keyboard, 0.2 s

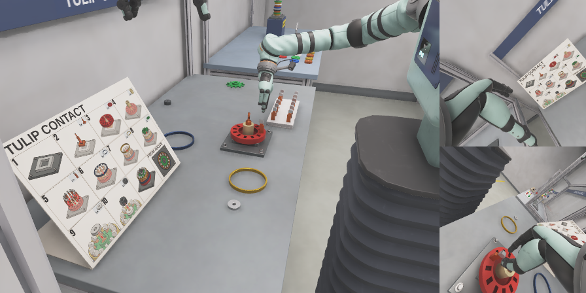R 152 434 981, -2 100 -4, -32 -5 -95, 7, tips 13 26 104, 13 54 105, 5 37 59. L -69 63 448, 0 100 0, 99 0 -17, 81, tips 13 10 103, 18 -89 104, 3 -89 105. Base. Camera 563, 0 51 86, 100 -1 0

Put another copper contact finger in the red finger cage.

R> d20 r5 w45 i1 middle 0 0 1
